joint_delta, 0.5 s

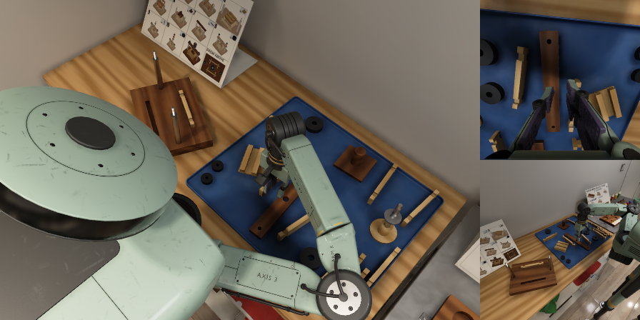R joints 72 100 -70 134 -69 97 -119, 546 -17 91, 1 1 -100, -7 100 1, 23. Torso joints 611. Base. Camera 54 -348 1046, 42 39 -82, 70 -71 2

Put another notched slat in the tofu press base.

R656503472492479483465500 B500500500
